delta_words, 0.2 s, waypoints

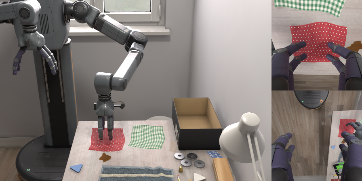R -458 589 1459, 0 100 0, 100 0 1, 151, tips 22 -87 176, 22 87 176, -22 87 176, -22 -87 176. L -146 898 1420, 0 100 0, 1 0 -100, 66, tips 22 42 176, 22 -42 176, -22 -42 176, -22 42 176. Camera 1687, 0 43 90, 100 1 0

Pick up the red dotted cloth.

R right 0 L right 1 down 1 near 1 tipaway 0 open 1t500500501i500500500m500500500r500500500
